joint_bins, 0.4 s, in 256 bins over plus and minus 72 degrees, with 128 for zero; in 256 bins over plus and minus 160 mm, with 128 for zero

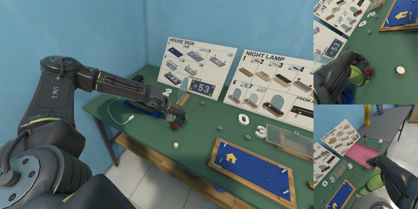R joints 77 115 -36 138 -82 76 -65, 323 -364 1107, 55 52 -65, 47 -84 -27, 96, tips 15 -12 123, 21 106 124, 4 106 125, -13 107 122, -28 104 102. L joints 101 65 -122 113 66 -34 32, 472 247 801, 0 0 -100, -88 48 0, 33, tips 15 -23 124, 24 -71 125, 6 -71 125, -10 -41 66, -22 -39 59. Torso joints 329. Base. Head 39 41. Camera 86 52 1305, 59 47 -66, 63 -78 0

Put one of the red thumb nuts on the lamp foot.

128 128 128 128 128 128 128 255 128 128 128 128 128 128 128 128 128 128 128 128 128 128 128 126 127 128 127 126 129 130 59 128 123 128 128 134 128 129 134 128 128 128 128 128 128 128 128 128 128 128 128 128
